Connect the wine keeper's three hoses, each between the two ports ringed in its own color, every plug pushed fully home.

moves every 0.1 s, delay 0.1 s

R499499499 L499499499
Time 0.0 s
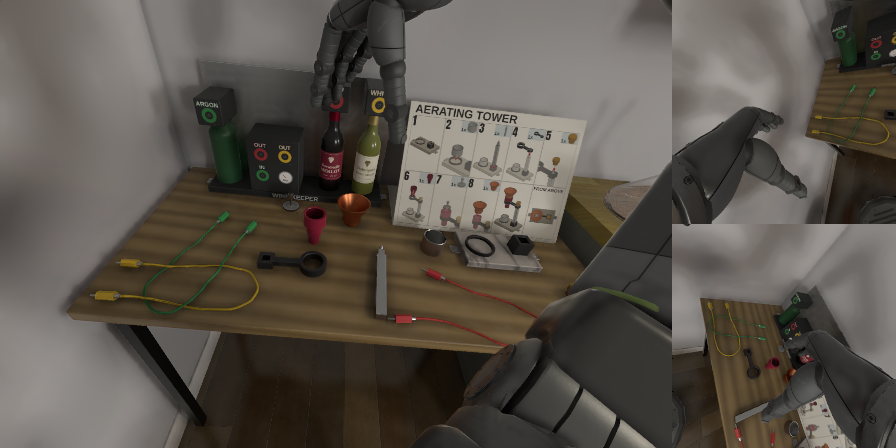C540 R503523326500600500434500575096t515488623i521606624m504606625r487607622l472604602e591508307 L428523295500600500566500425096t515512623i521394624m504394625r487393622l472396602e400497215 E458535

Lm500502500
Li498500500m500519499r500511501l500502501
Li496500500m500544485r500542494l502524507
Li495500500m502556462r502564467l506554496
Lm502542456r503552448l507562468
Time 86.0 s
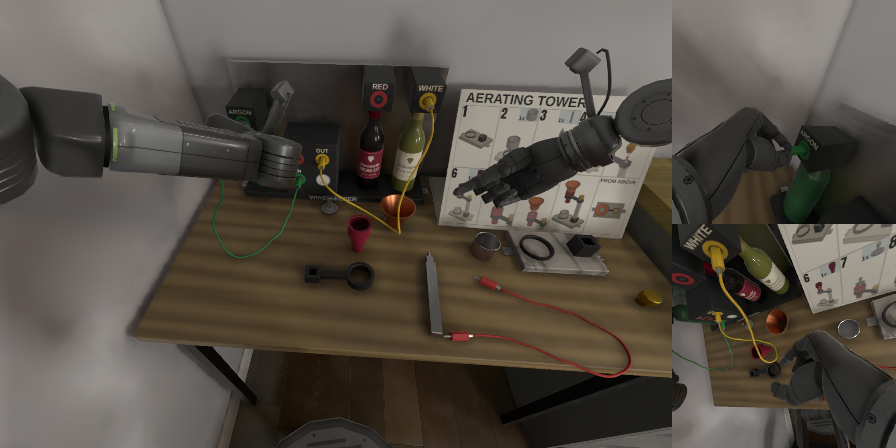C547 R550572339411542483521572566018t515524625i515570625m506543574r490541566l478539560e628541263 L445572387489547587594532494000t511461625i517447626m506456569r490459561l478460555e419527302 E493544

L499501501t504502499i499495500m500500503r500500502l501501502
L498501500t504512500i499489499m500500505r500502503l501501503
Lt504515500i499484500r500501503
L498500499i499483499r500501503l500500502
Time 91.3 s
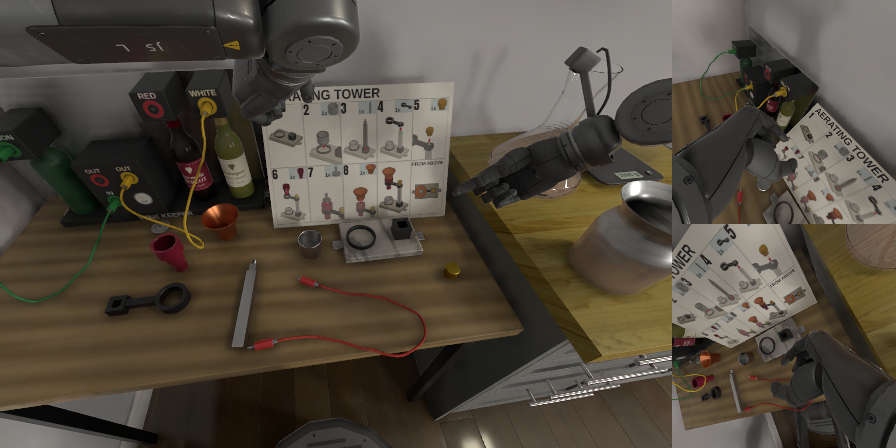C547 R549573339411541483521572566018t515524625i515570625m506543574r490541566l478539560e627540262 L480542354528568567596485476017t515476625i515431625m506457574r490460566l479461559e418507291 E493544

hold
hold
hold
hold
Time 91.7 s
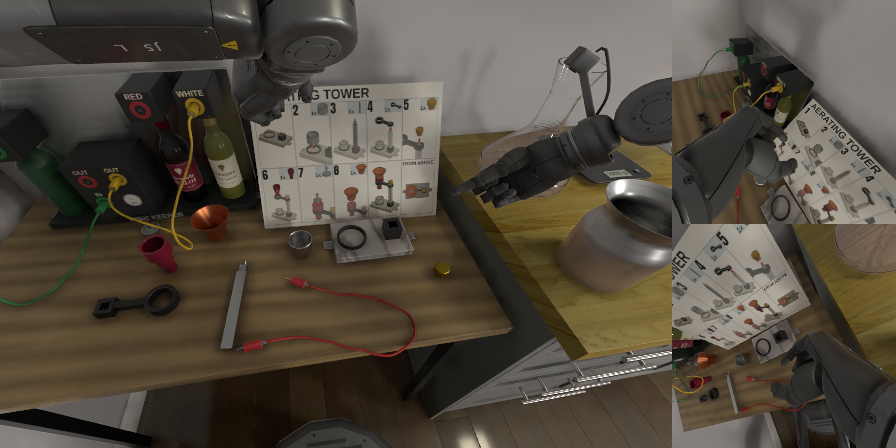C547 R549572339411542483521572566018t515524625i515570625m506543574r490541566l478539560e628540262 L480542354528568567596484476017t515476625i515431625m506457574r490460566l479461559e418507291 E493544

hold
hold
hold
hold
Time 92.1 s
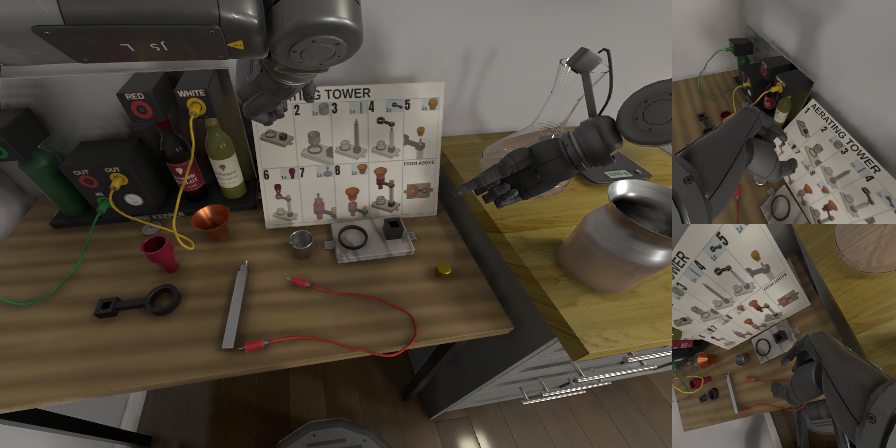C547 R550573339411542483521572566018t515524625i515570625m506543574r490541566l478539560e628541262 L481542354528568567596484476017t515476625i515431625m506457574r490460566l479461559e418507291 E493544

hold
L499499499
hold
E508500
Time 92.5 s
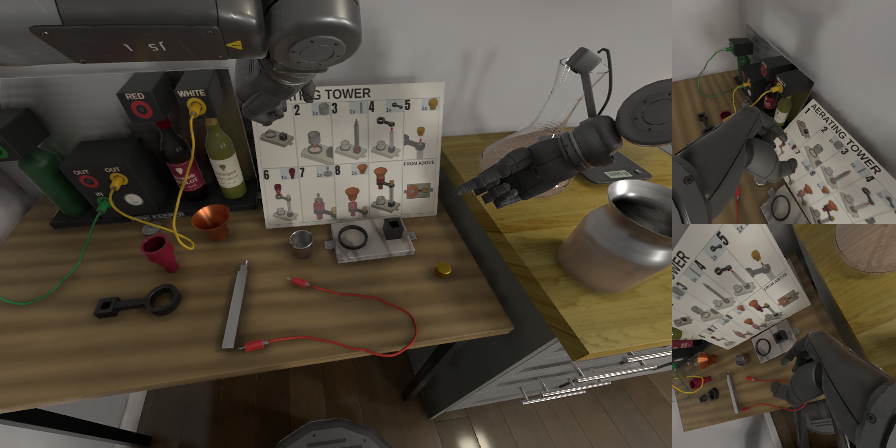C547 R550572339411542483521572566018t515524625i515570625m506543574r490541566l478539560e628541262 L480542354528568567596484476017t515476625i515431625m506457574r490460566l479461559e419507291 E493544

E531497
E565494
E597491
E619489
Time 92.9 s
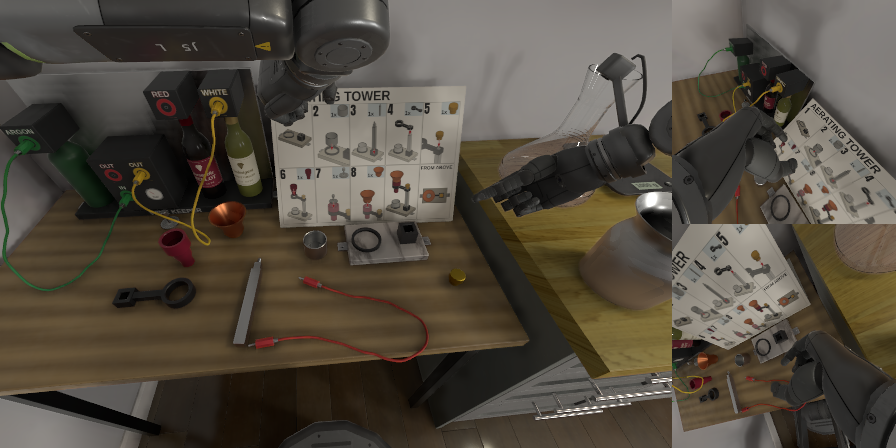C546 R565573329409542496530572562018t515524625i515570625m506543574r490541566l478539560e631541242 L499542355538568563591484462017t515476625i515431625m506457574r490460566l479461559e428507301 E502543

E622488
E606489
E573493
hold
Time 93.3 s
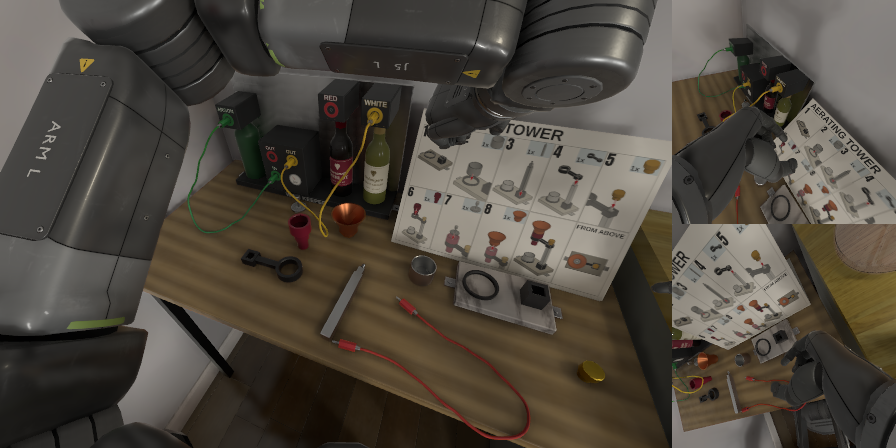C543 R603574286417542538556572541018t515524625i515570625m506543574r490541566l478539560e622542178 L556543339562568538564484425017t515476625i515431625m506457574r490460566l479461559e469508323 E529540

hold
hold
L498499500
hold
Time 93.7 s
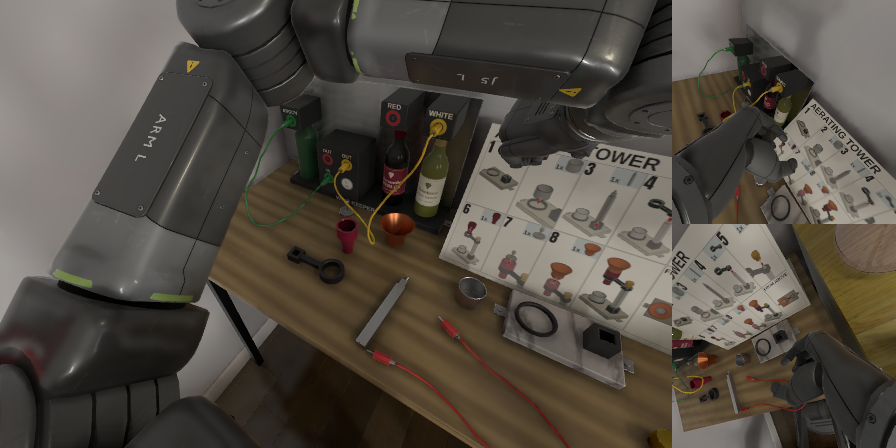C543 R608574275421542546559572536018t515524625i515570625m506543574r490541566l478539560e617542166 L566543333565568532556484419017t515476625i515431625m506457574r490460566l479461559e478508325 E534540

hold
L497501498500498501500
L495503496500496502500
L492508493499493504500e509493491
L488512490499489506500e512487485
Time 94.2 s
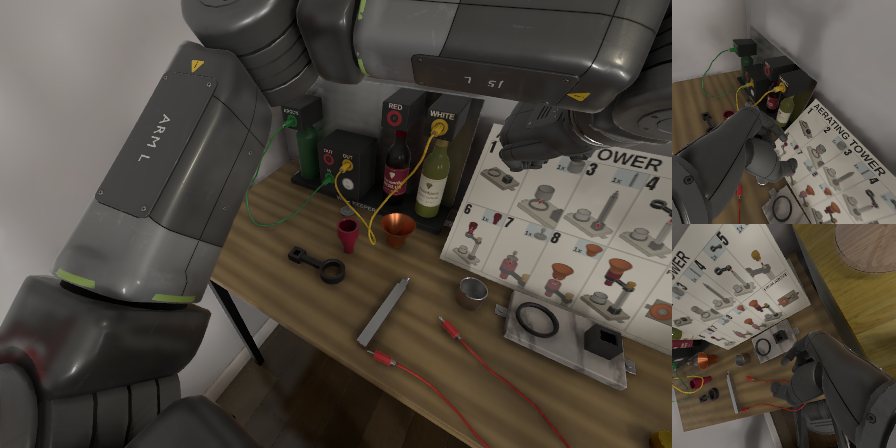C543 R608574275421542546559572536018t515524625i515570625m506543574r490541566l478539560e617542166 L565545332562570535561486422017t515476625i515431625m506457574r490460566l479461559e479507324 E534540

L485516487498485508500e516482478
L483520485497483509500e519481473
L482522485497481509500e520482471
L481522485497481508500e521486472
